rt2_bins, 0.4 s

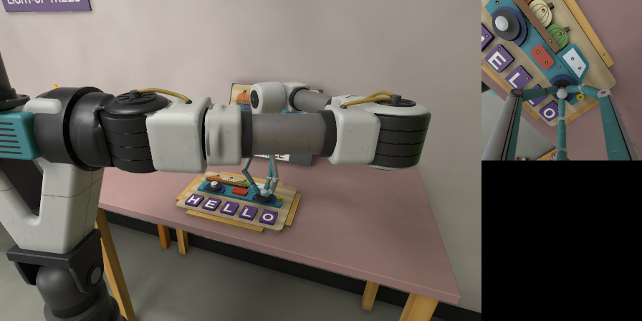R 387 -380 56, 0 0 -100, 15 -99 0, 19, tips 0 -15 199, 14 8 199, -14 8 199. Base. Camera -341 -427 546, 87 14 -47, 15 -99 -1

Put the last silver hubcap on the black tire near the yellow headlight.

0 128 128 123 128 128 128 250 128 128 128 128 128 128 128 128 128 128 128 128
